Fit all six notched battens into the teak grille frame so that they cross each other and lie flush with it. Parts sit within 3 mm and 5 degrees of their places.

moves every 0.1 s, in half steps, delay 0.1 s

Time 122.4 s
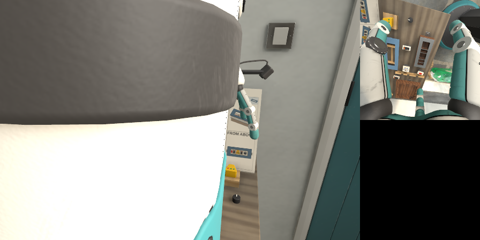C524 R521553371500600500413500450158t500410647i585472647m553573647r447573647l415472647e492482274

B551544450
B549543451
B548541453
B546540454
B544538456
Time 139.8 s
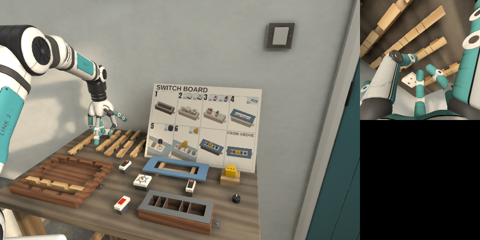C524 R421607469500600500404500528026t500479646i613463629m512517646r488517647l387463629e419511372

hold
R502512499t500498500m501502500r498502500
R502528499
R502534499
R502532499
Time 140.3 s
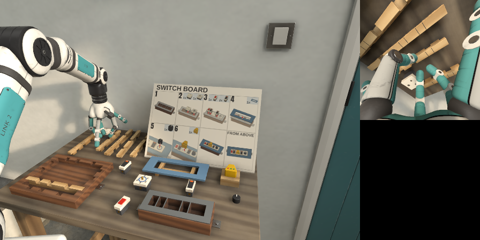C524 R421611469500600500404500528029t500477646i613463629m513518646r487518647l387463629e419513374

R502530499
R500524497
R500512497
hold
hold
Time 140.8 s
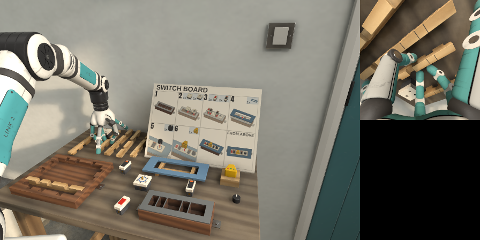C524 R421618469500600500404500528030t500477646i613463629m513519646r486519647l387463629e419515375

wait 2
Rt500503500m498497500r502497500
Rt500505500m497496500r503496500
Rr503496500
Rt500505500m497496500r503496500
Rt500505500m497496500r503496500
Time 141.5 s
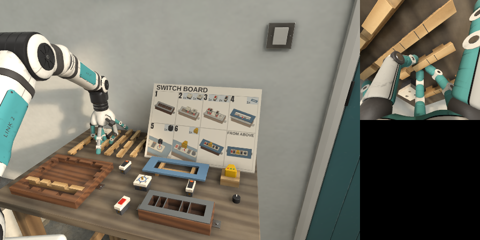C524 R421618469500600500404500528020t500482646i613463629m511515647r489515647l387463629e419515375

Rt500505500m497496500r503496500
Rt500499500m498497500r501499500
Rt500503498i499500501m499497498r502497498l501501501
Rt500507496i494502505m497495496r503494496l506502505
Rt500508496m498496497
